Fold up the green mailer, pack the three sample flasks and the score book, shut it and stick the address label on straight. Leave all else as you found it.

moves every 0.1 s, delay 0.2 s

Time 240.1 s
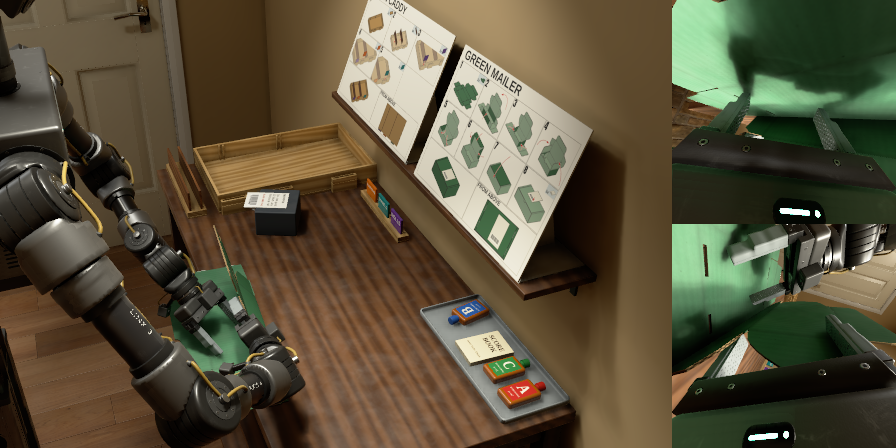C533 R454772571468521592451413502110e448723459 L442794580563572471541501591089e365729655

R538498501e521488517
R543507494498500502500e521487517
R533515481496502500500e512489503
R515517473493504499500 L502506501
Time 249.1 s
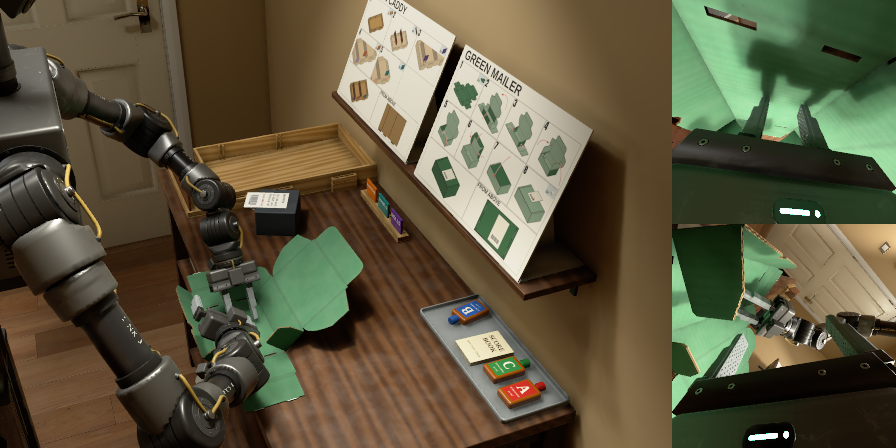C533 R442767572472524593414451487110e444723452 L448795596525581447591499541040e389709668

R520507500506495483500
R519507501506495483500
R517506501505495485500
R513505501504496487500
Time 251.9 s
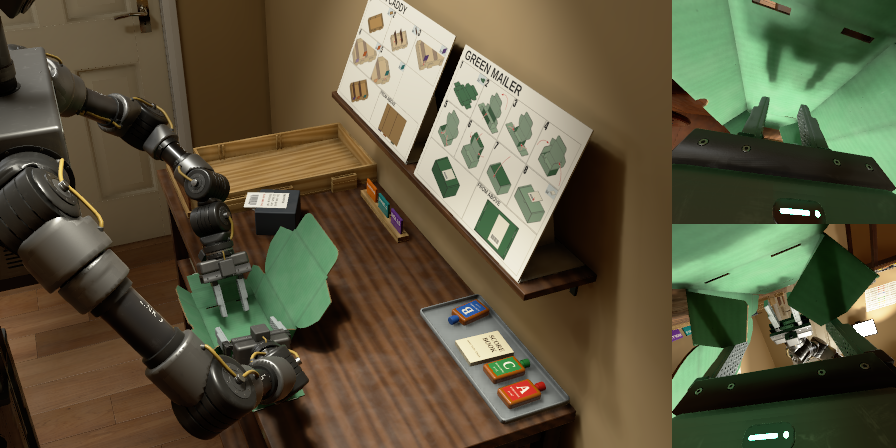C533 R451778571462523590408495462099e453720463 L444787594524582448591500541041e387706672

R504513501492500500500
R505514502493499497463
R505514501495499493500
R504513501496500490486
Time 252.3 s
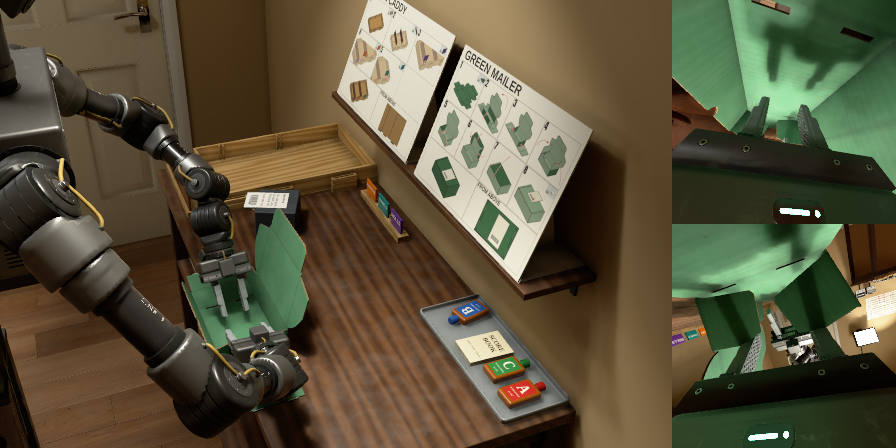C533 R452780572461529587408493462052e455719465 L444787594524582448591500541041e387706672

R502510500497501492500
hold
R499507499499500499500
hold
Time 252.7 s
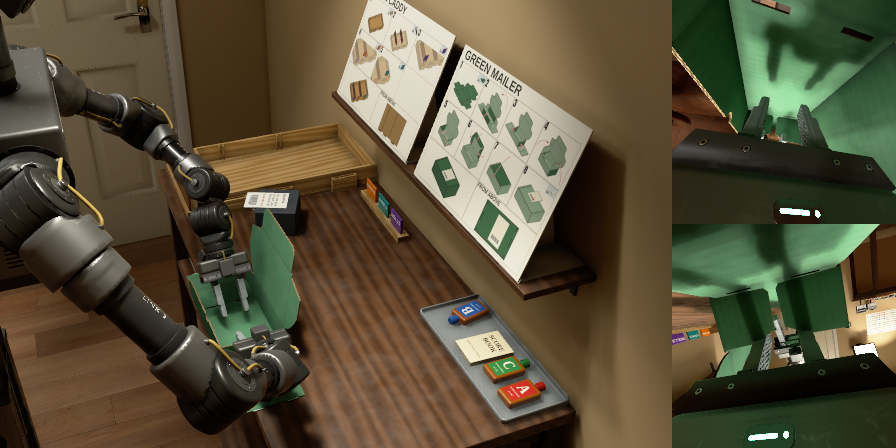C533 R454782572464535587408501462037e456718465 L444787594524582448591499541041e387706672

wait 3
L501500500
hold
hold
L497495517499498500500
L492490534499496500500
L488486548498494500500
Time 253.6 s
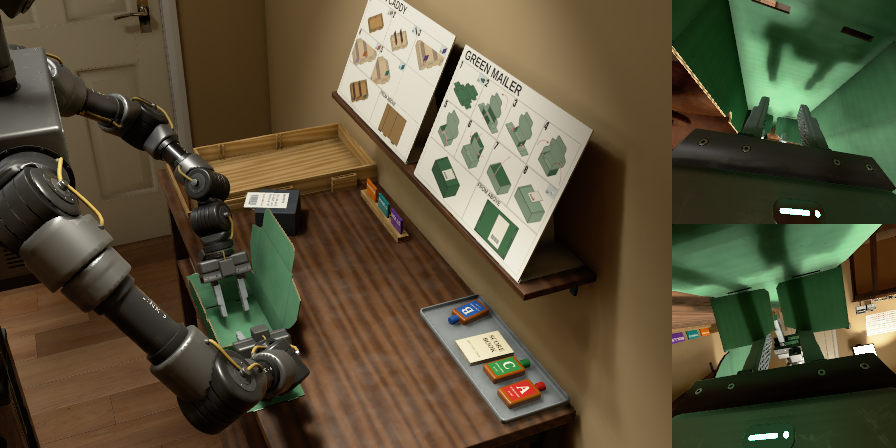C533 R454782572464535587408501461037e456718466 L443786596525581447591500542041e386706673

L487484551497493499500e466477530
L488485553498493499500
L493488553498494499500
L504495553
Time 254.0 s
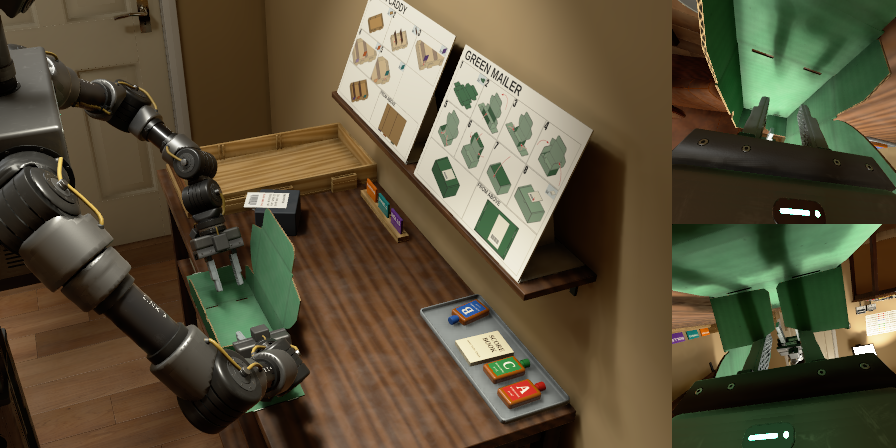C533 R454782572464535586408501461037e456718466 L438780619531580448586500551041e372697685

L515503549499498500500
L520514533
L517523512
L510525493
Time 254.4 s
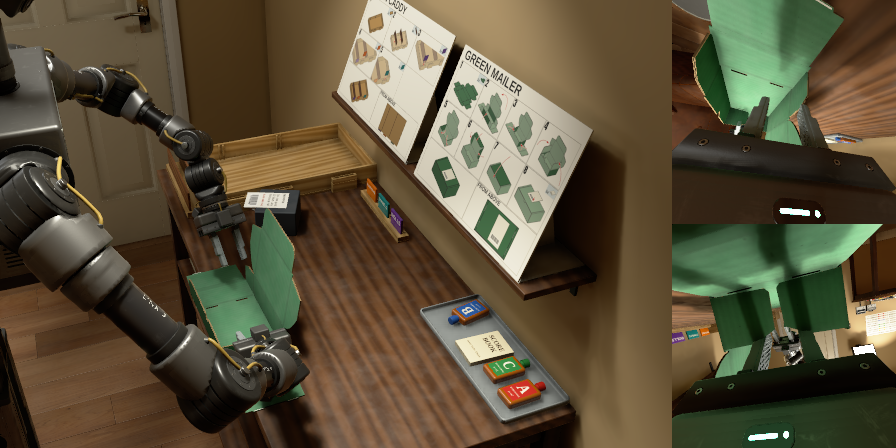C533 R454782573464535586408501461037e456718466 L442781635533579448585500553041e369693688

L501523483500500500495
L488515478500499500500
L479506475501498500490
L480501469501497500500
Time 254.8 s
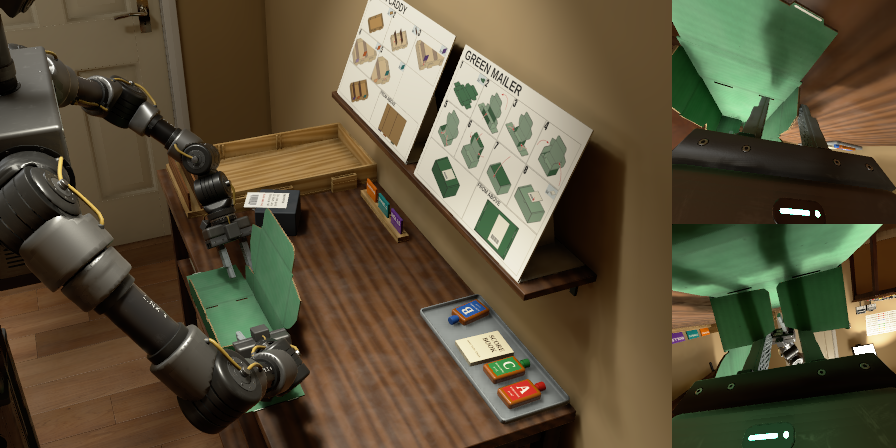C533 R454782573464535586408501461036e456718466 L442790629533579448584501554031e372699684

L488501461500497500526e497510495
L501502457
L513504458500498500539
L522505465500497500500
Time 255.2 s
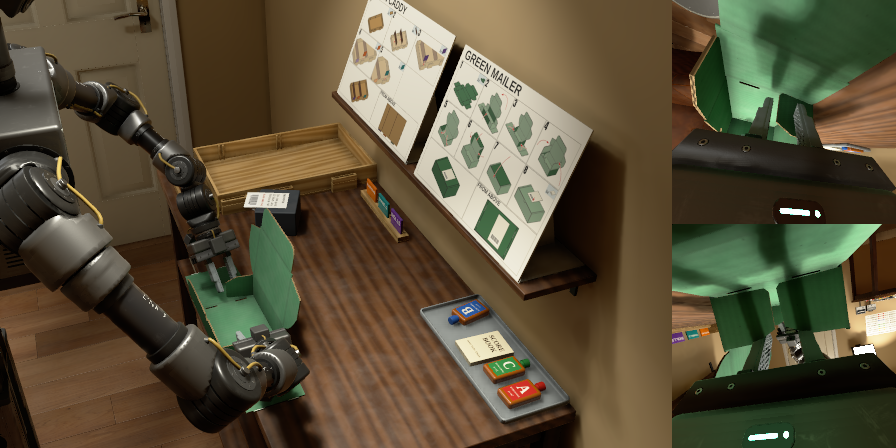C533 R454782573464535586408501461037e456718466 L438790613535579450582500557041e370703682

L523504476
L516502488
L506499496500499500460
L491487498500499500460
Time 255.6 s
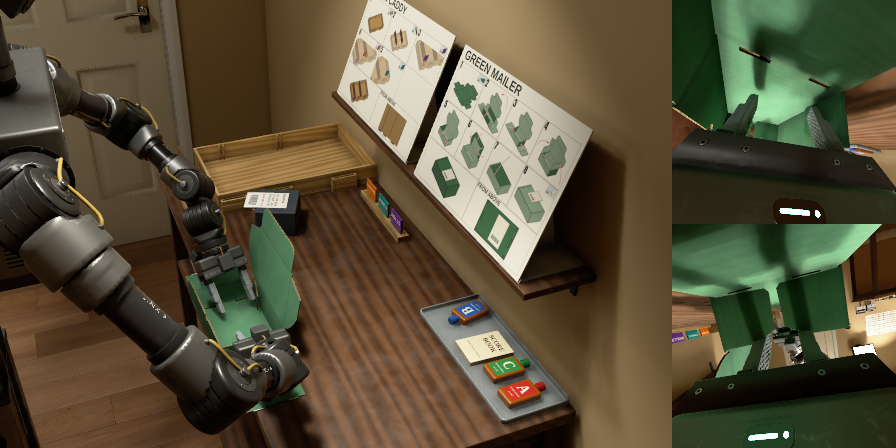C533 R454782573464535587408501461037e456718466 L445791605536579451581500559070e377708675

L478473498499498500460
R499507498 L471465506500495500460
L466464516500492500464
L461475525500491500500
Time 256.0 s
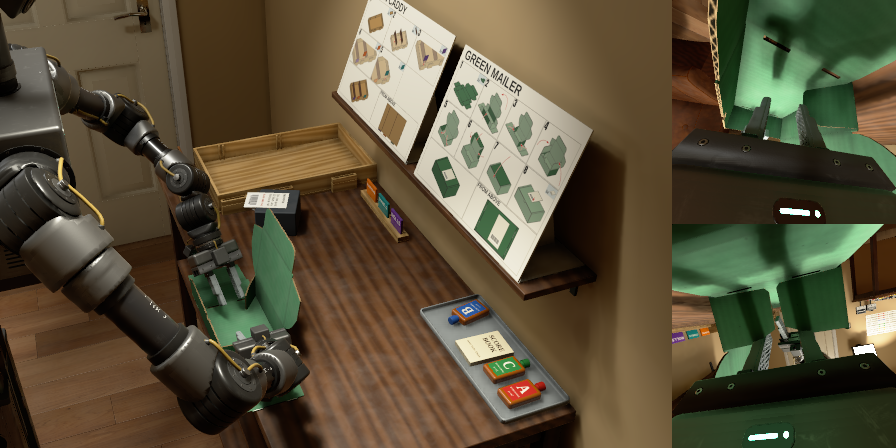C533 R454782573464535587408501461037e456718466 L436780606539579453577500563015e370705680

L456489529499493500500e452477522
L453501530499495501500
L454508528500496500500
L463521516500497500500
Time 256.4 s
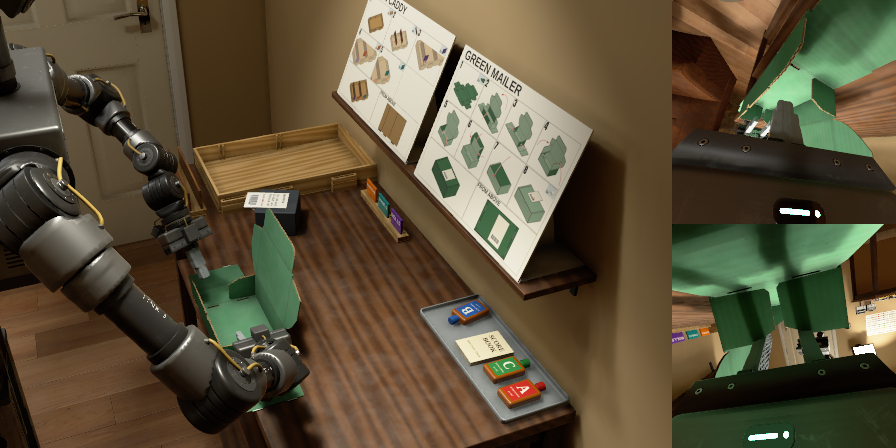C533 R454782573464535586408501461037e456718466 L418776617543579456571500570000e352696689

L477532503500498500500
L497533498
L514526500500502500500
L531513504500504500500
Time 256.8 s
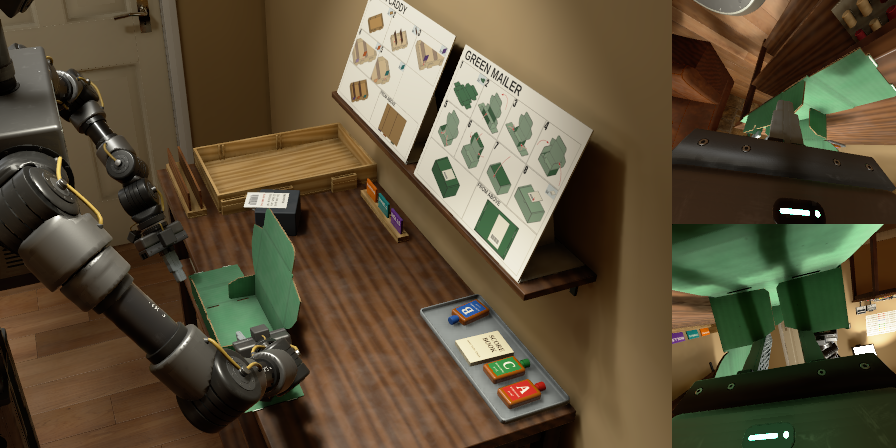C533 R454782573464535587408501461037e456718466 L410786619544579457569500572000e343698688

L537504506500505500500
L528500504
L512500502
hold
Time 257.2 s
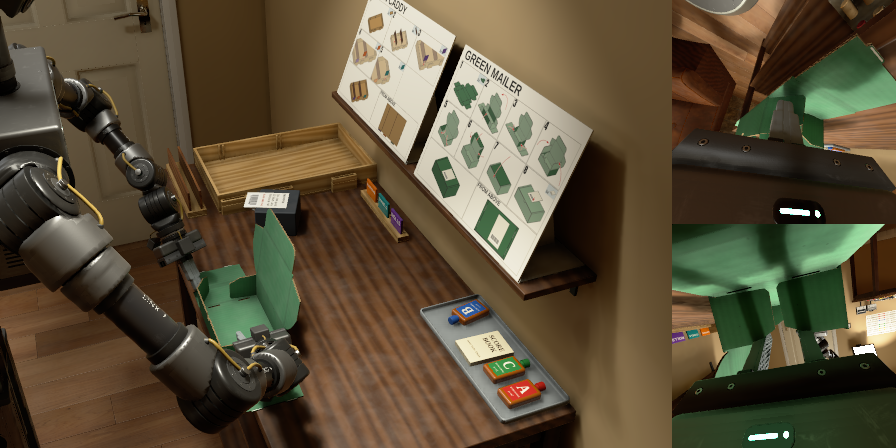C533 R454782573464535587408501462036e455718466 L422790620542579455573500568000e352701686

hold
hold
L516500490500504500500
L529500479500507500500e535508490
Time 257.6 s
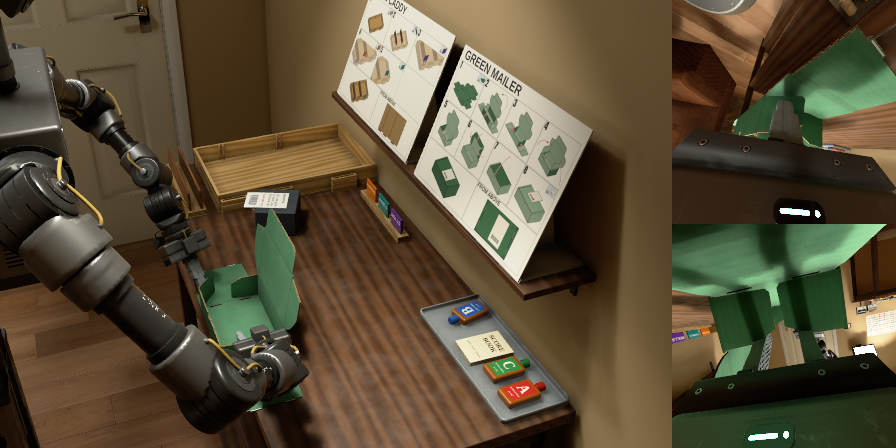C533 R454782573464535587408501462037e456718466 L422790621542579455573500568000e352701686

L528502466500509500500
L515505461500510501500
L500506461500509500500
L490504467500507500500
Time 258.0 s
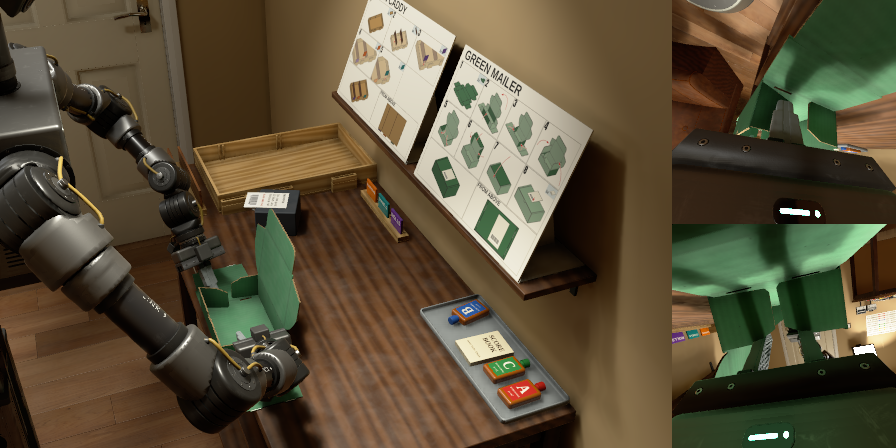C533 R454782573464535587408501461036e455718466 L431791609536579450581501559000e365705681

L489502480500504500500
L498499493
L514490502
L526478507
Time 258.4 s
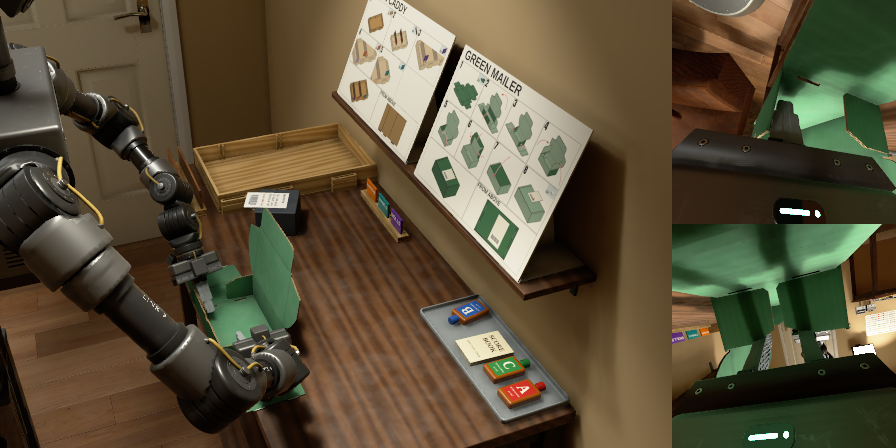C533 R454782572464535586408501461037e456718466 L428791600533579448584500554000e367708678

L523465513499498500500
L511458518497495500540
L496463521494491500540
L486474521491488502540
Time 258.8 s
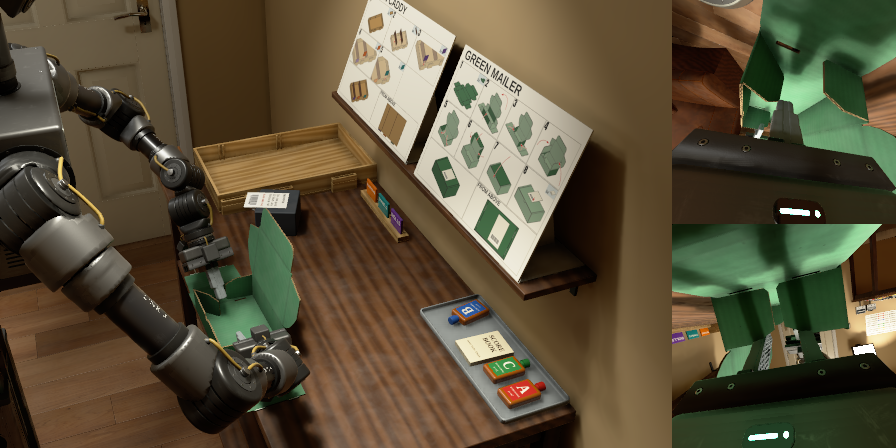C533 R454782572464535587408501461036e456718466 L436776606536577448582501558008e370702682

L481489520489487504540
L482499519487486505535e468490511
L482506518486486505500
L482506518487486505500
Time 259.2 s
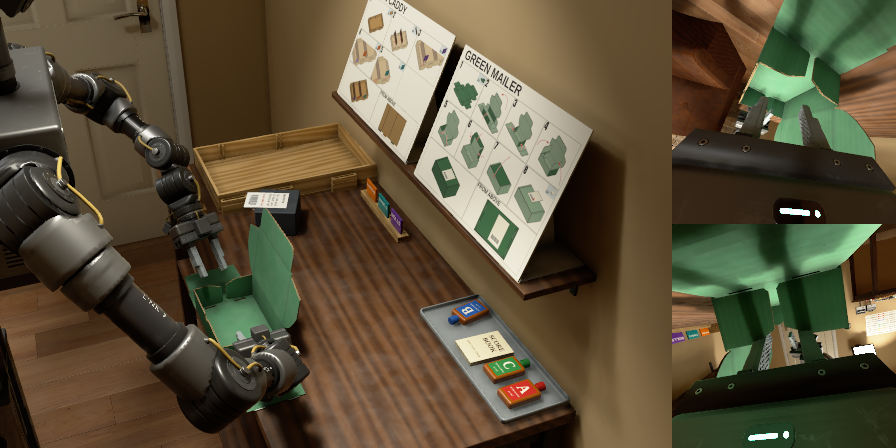C533 R454782572464535586408501461037e456718466 L428772614542571443569516571064e357696689

L482506518487486505500
L482506517487486505500
L482506518487486506500
L483505518487487506500
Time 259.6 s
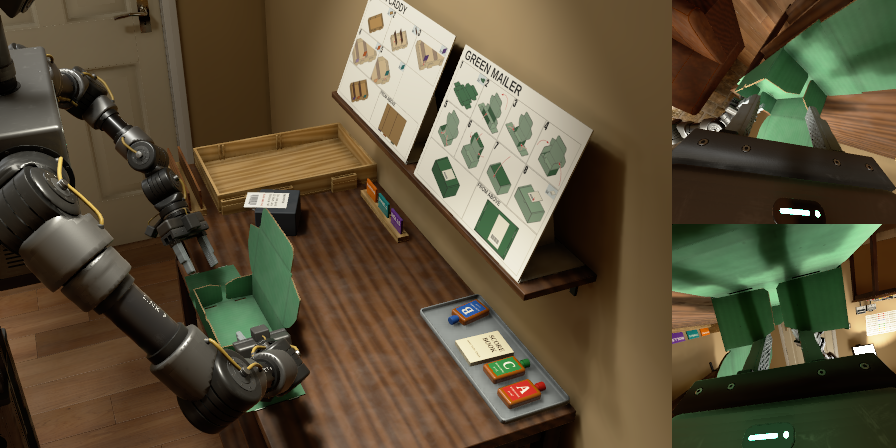C533 R454782572464535586408501461037e456718466 L421775621549563440552534578064e345694690

L483505518487487505500
L482506517487486505500
L482508518487486505500
L484510517487486505500
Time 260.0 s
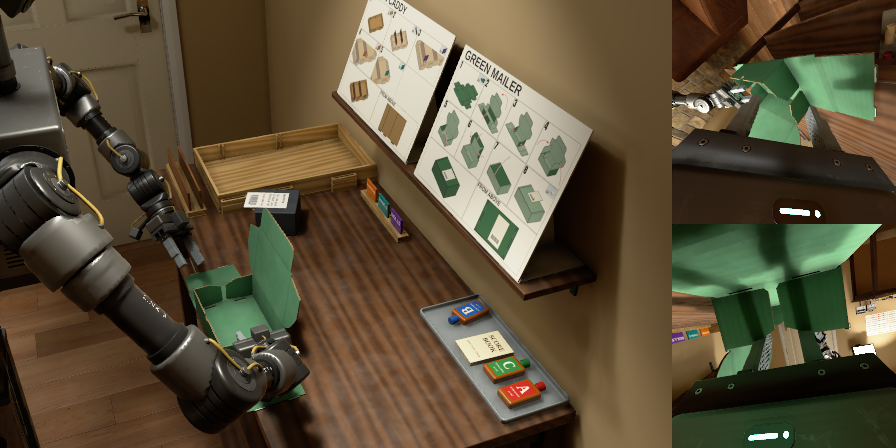C533 R454782572464535587408501461037e456718466 L413777628556556439533552578064e336692691

L484515517487486505500
L485520515488486505500
L486525514487485505500
L487528514488485505500
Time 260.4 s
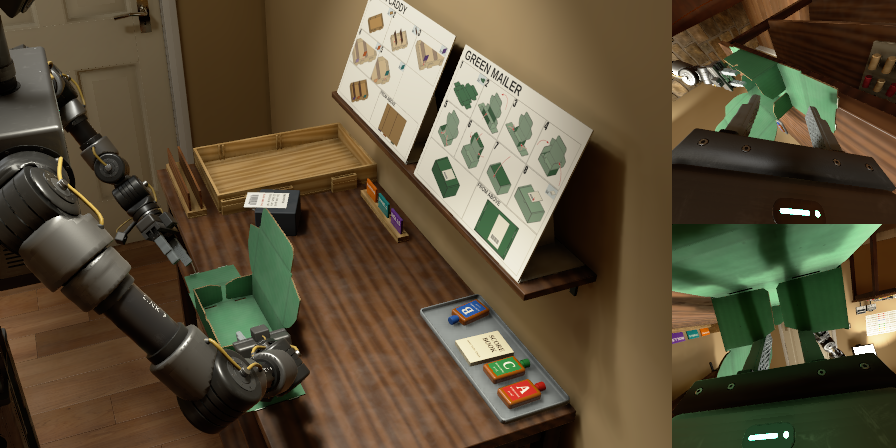C533 R454782572464535587408501461037e456718466 L407782634563550441516566573064e329694689

L486530513488485505500
L487530513488486505500
L487530513487486505500
L488529514488486505500
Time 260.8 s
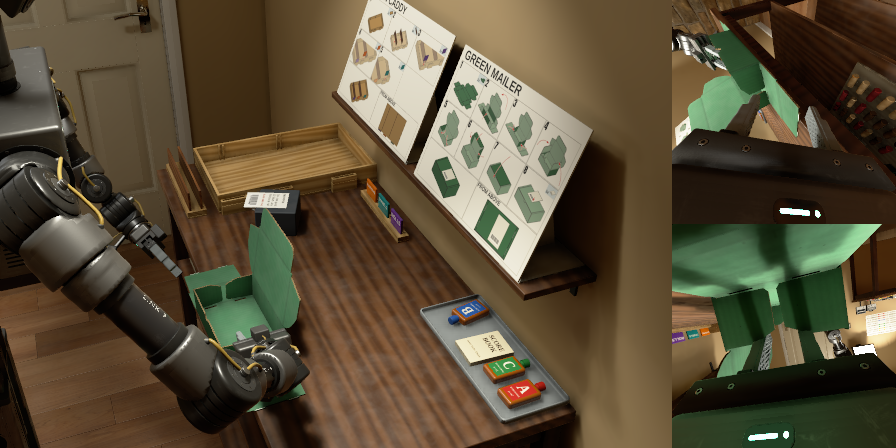C533 R454782572464535587408501461037e456718466 L401794640571545446497579561064e325702682

L488525511490487505500
L491520509493490504500
L495512505496494502500
hold
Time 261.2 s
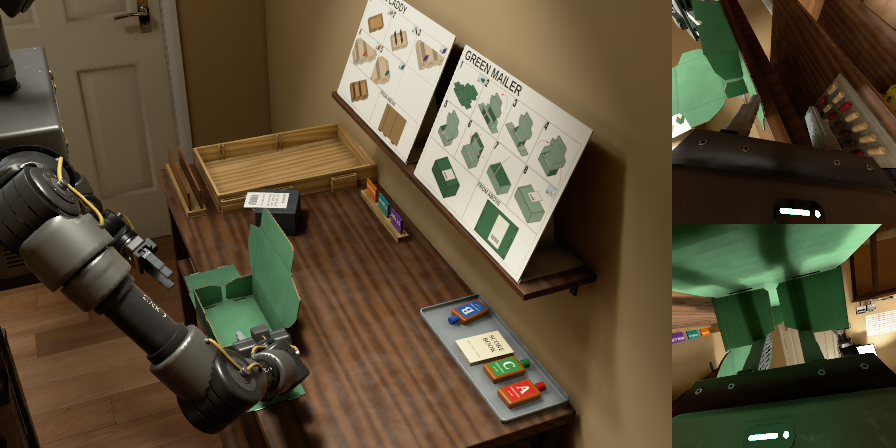C533 R454782572464535587408501461037e456718466 L396804645577542452482586547064e322711674

hold
hold
hold
L512511495500499500500
R499506499 L523519490500498500500
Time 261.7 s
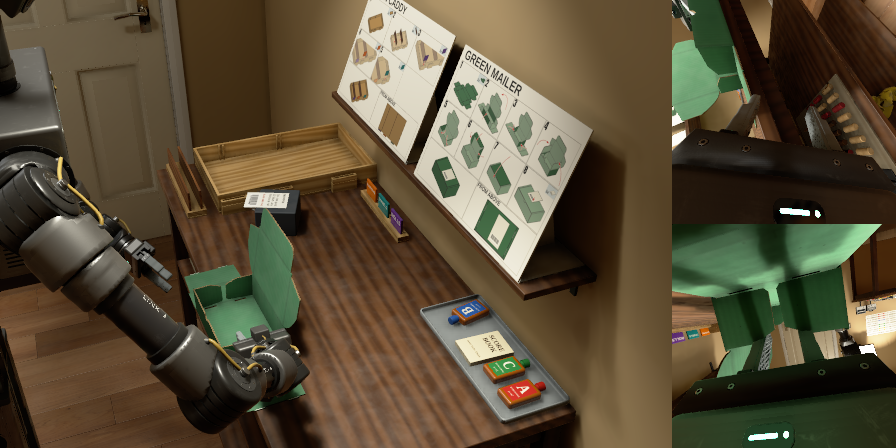C533 R454782572464535587408501461037e456718466 L396805645578542453481587546064e321712673

L530508492e519512495
L529486501
L521468501
L511459495
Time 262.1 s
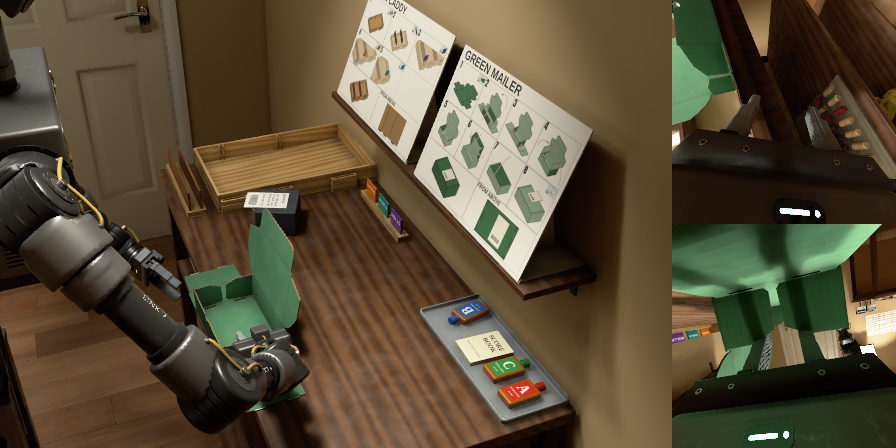C533 R454782572464535587408501461037e456718466 L405808643579541455481587546064e327716672

L510457488
L514459484
L521463480
L527468477
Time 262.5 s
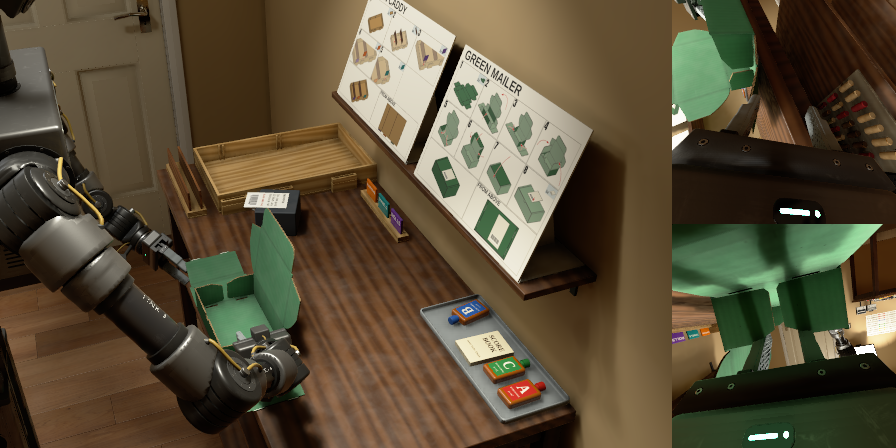C533 R454782572464535587408501461037e456718465 L410792640579542455480587546064e324705680

L532474475
L534480473e518507500
L536487472500500500500
L538494470501500501500
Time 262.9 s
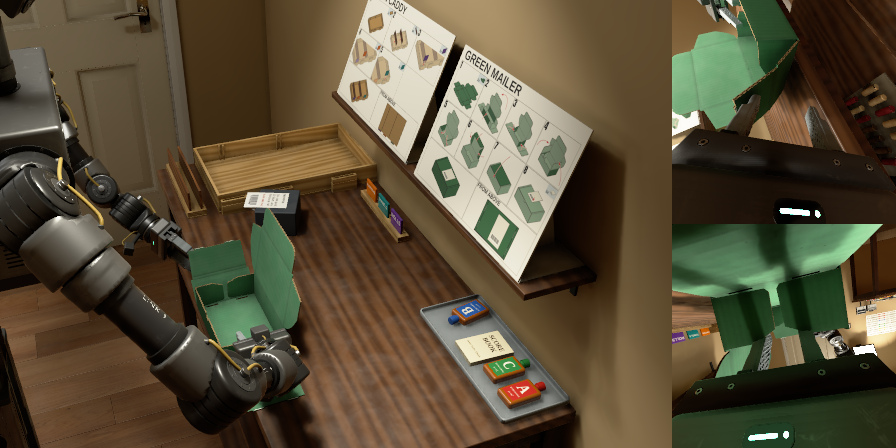C533 R454782572464535587408501462037e456718465 L423779629579542455480587546064e328705682

L538501470504500502500
R499506498 L534505474508499503500
L523508483512499505500
L512509490515499506496
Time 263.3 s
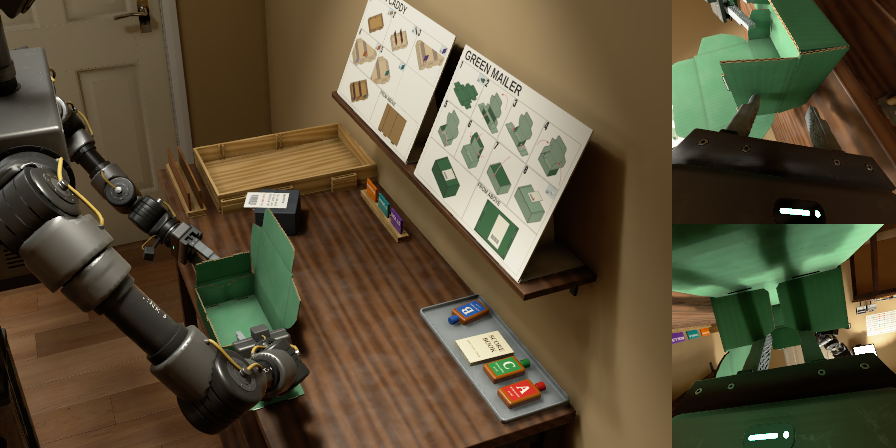C533 R454782573464535587408501461037e456718465 L436778619578545457479585549064e339713677

L506510495516499507500
L505510497516499507490
L505510499517499507500e515506494
L505511500517499506483e515507493
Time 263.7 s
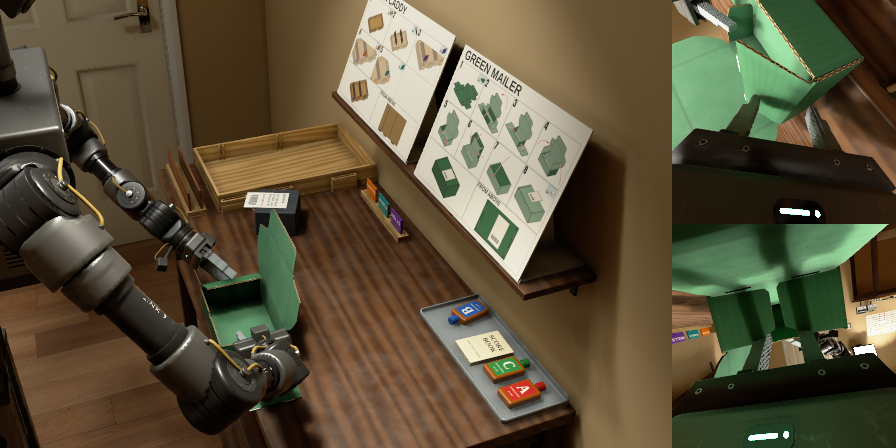C533 R454782573464535587408501462037e456718465 L441781615575558468472571564064e344716674

L504511501516499506500
L504511499516500507497
L504512500516500507500
L504513501516500506496
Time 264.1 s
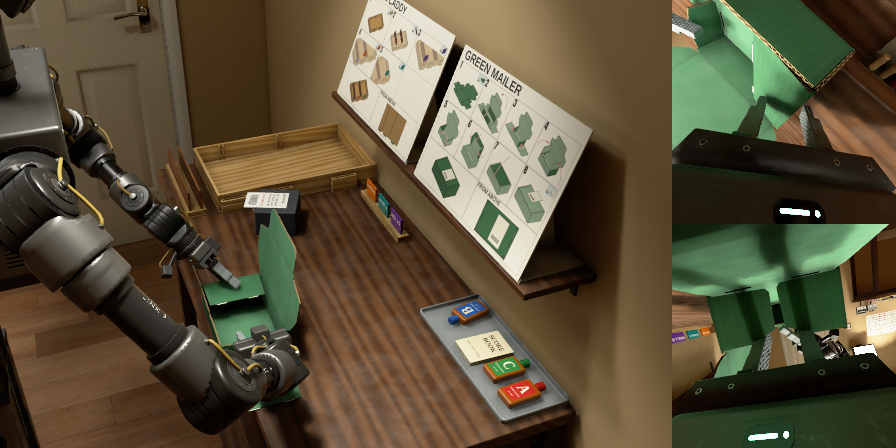C533 R454782572465535587408501462037e456718465 L442785615569571486465549580046e350720671

L503514502516499506494
R499505498 L504514503516499506491
R499500497 L504513504516499506496
R500495495 L503512503516500506500e523507486
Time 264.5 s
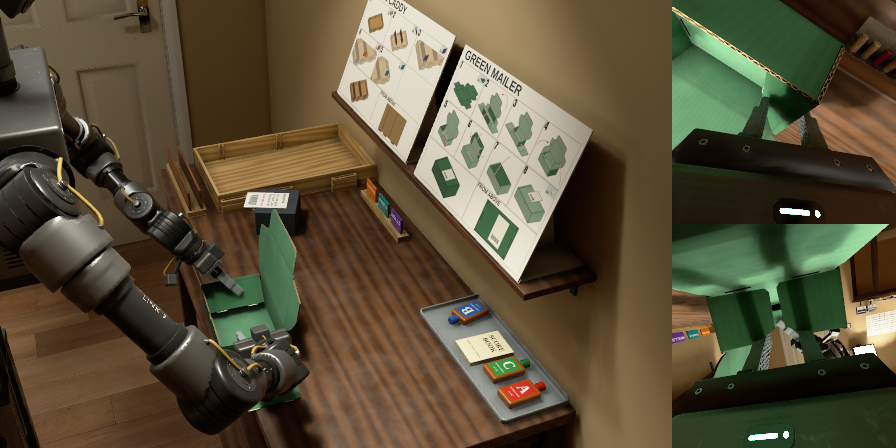C533 R454782572465535587408501462037e456718465 L444789615563578504462527588033e355724665

R502491490497500499500 L502509503514500506500e524503489
R505490487494500498500 L501506503512500505474
R507493484492499497500e511483487 L501504505508499503500
R507496484492499497500e511484489 L502502507506499502500
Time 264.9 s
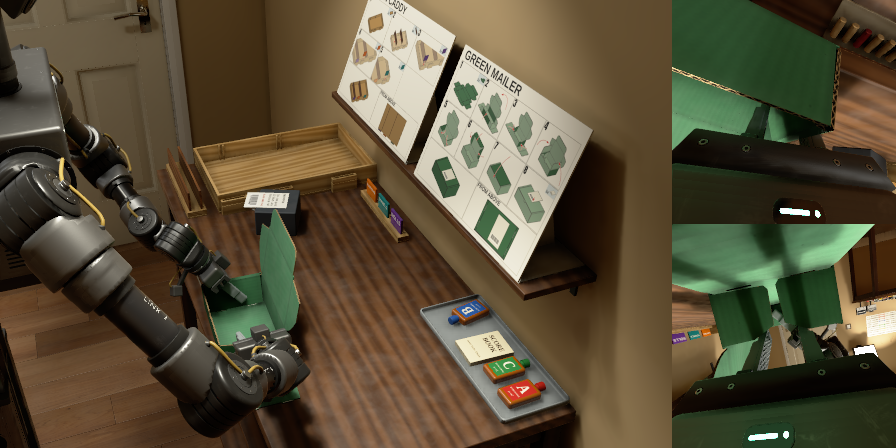C533 R455780569465539585408501462038e457715461 L445792616557580517461508592036e364726660

R507498485493499497500 L501502509
R506498486494499498500 L502501508502500502495
R505498489495499498500 L502500508
R504499492496500499500 L501499507
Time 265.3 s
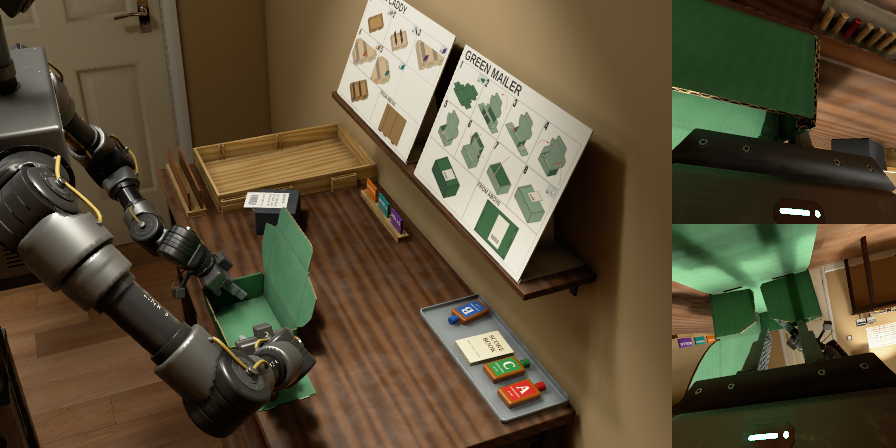C533 R457778563466549580408500460038e461710457 L445792618556580523460502592010e366725660

R501499496498500499500 L501499504
R500500498
L501503500500500500496
L501506500
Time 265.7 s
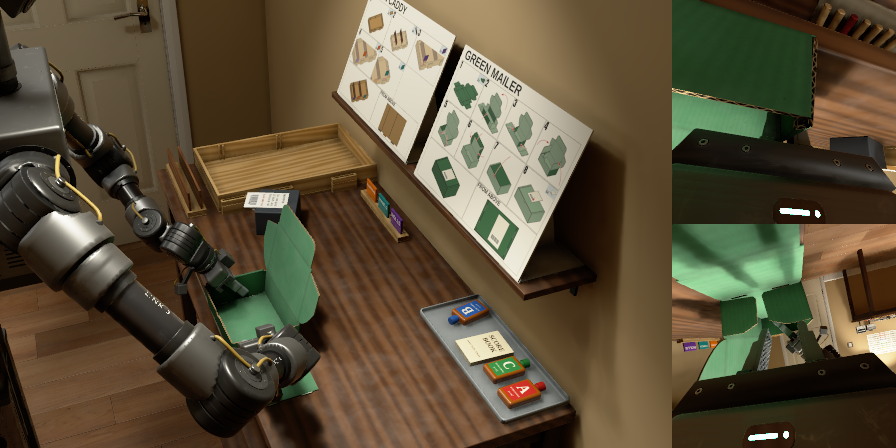C533 R458777560466553578408500460038e461708455 L446792621555580523460501592010e365725661

L500506500500500500500
hold
hold
hold
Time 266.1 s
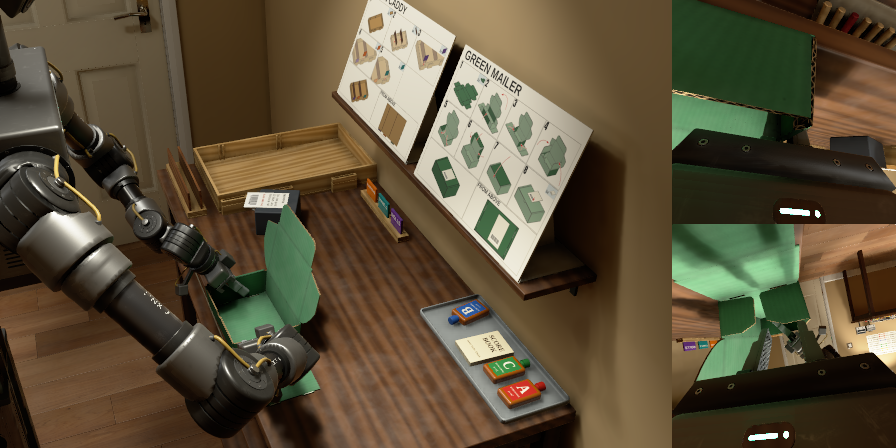C533 R458777560466553578408500460038e461708455 L446792621555580524460500592009e366725660

hold
R497503500500501500500 L495505498
R493507499500503500500 L490504495500502500500
R492512499 L486504494
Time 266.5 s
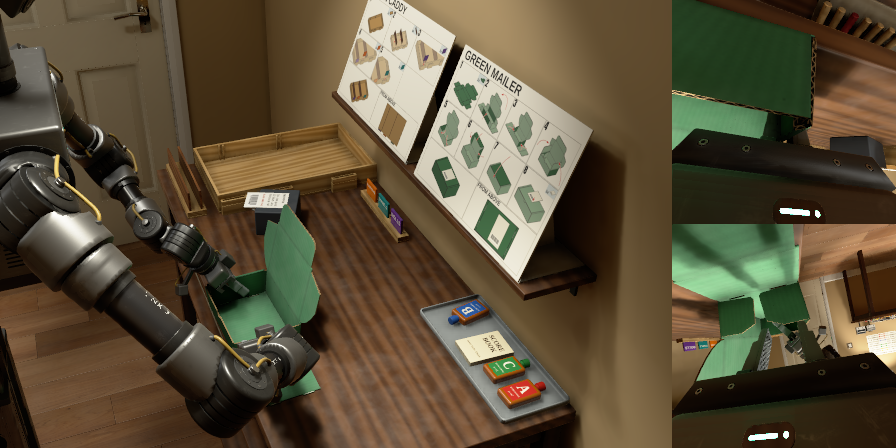C533 R458778560467553578408500461038e461709455 L446792620555580524460500592009e366725660

R494515500500502500500 L484503494500502500500
R497516501 L484502494500502500500
R498514503500501500522 L487502496500502501500
R495508513 L492502498
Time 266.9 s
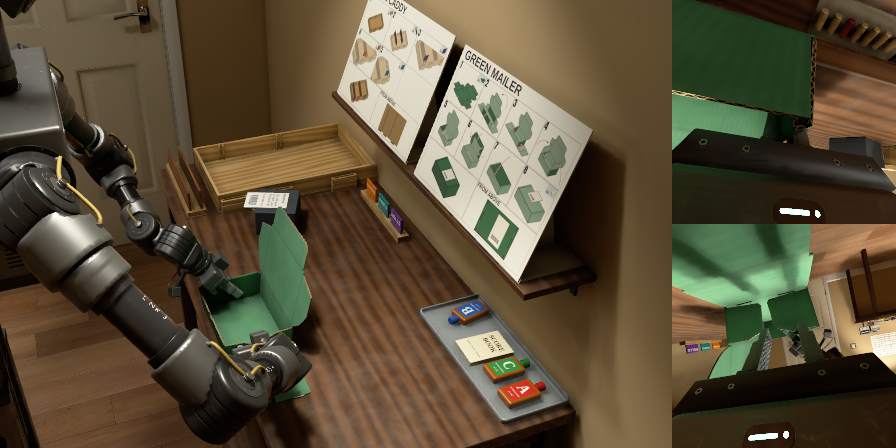C533 R455783560469553579407500463038e458712455 L440792618556580522463500593009e366724662

R491504524500500500540
R488501533500500500540
R487501535499500500536
R487501534
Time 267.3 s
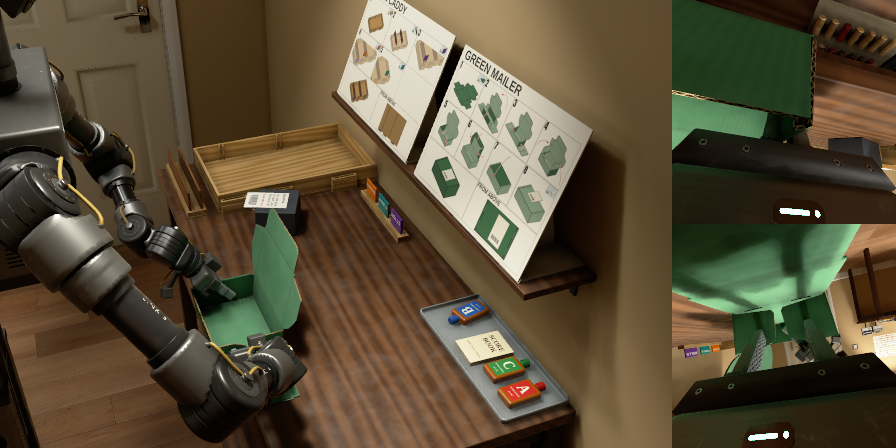C533 R452786568469553579407500463076e457716462 L439792617556580522464500593009e366724662

R489500529
R493500517
hold
R500500501
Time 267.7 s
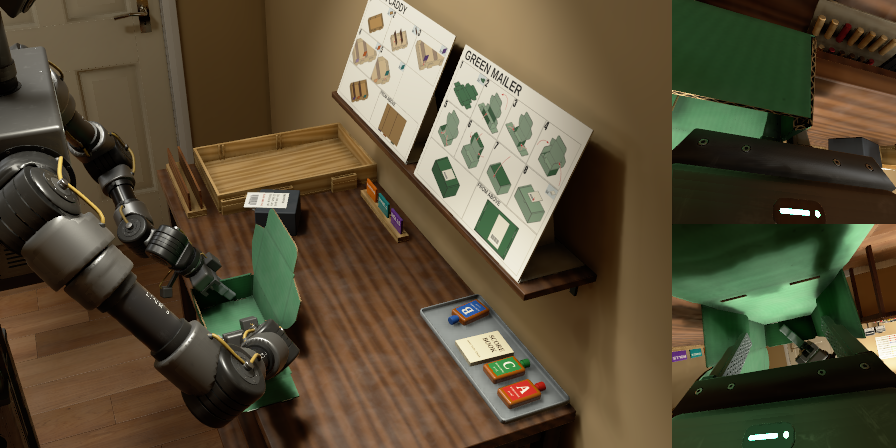C533 R448786579469553579407500463098e456719471 L439792617556580522464500593009e366724662

R501498498500500500490
R505490487500500500490
R510481474500501501490e508485472
R512476464501503503472
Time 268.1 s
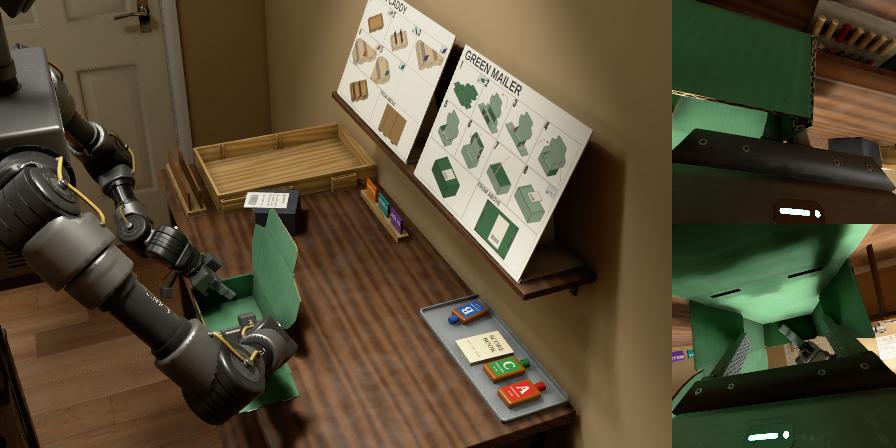C533 R448784578469553579407500463092e457718469 L439792617556580522464500593009e366724662

R510476461501505505500
R503485467501508509500
R498494476501511512500
R495500480501513514500
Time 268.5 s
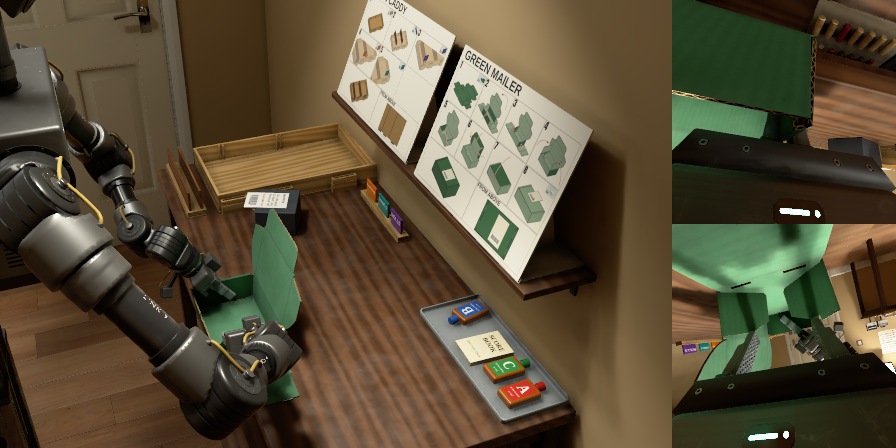C533 R452776565471551581405496469064e457712453 L439792617556580522464500593009e365724662

R495501480501514514500
R494501480501514514500
R494501480501514514500
R494500481501514514500
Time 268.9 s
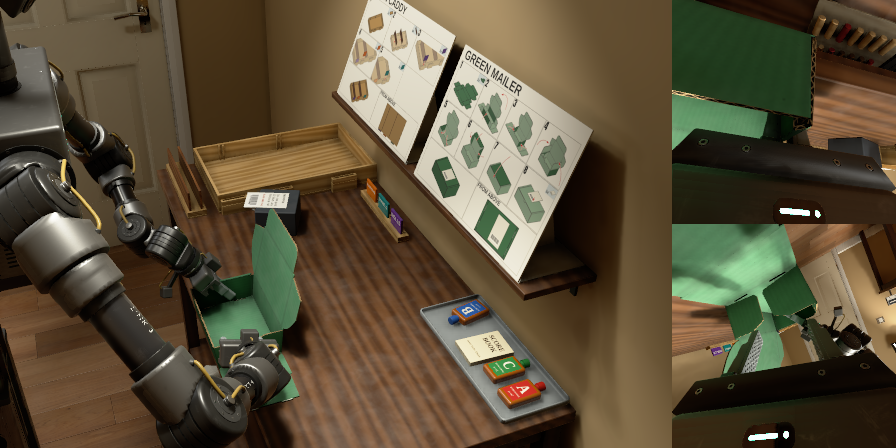C533 R450776556477546586404478486064e449713442 L439792617556580522464500593009e366724662

R495501480501514514500
R495501480501513514500
R496501480501514514500
R495501481501514513500
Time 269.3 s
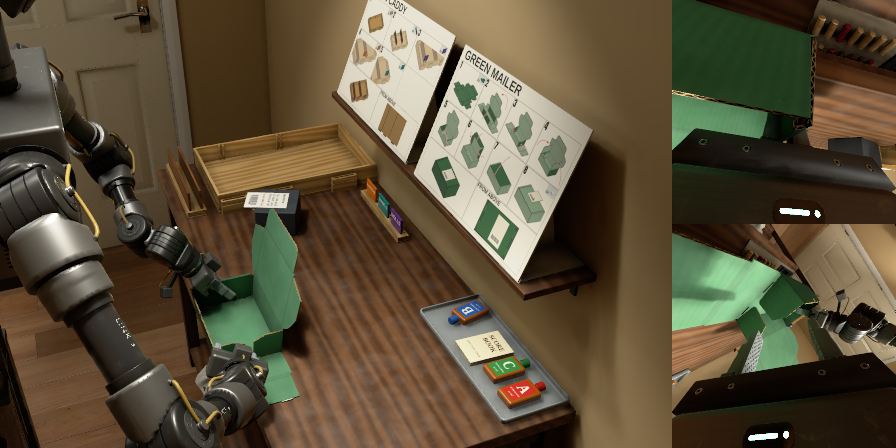C533 R448776547487541590410456506064e440713433 L439792617556580522464500593009e366724662

R494502480501514513500
R496504480501513513500
R496508480501513514500
R497514480500514514500e483500490
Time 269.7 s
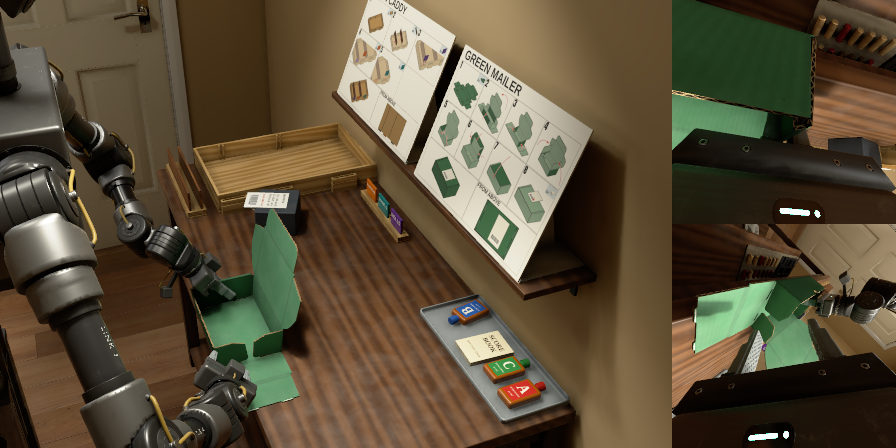C533 R446777539497538592423440522064e432712425 L439792617556580522464500593009e366724662

R497520480500514514500e483503493
R498525481501514514500
R499528481501514513500
R499529481501514513500
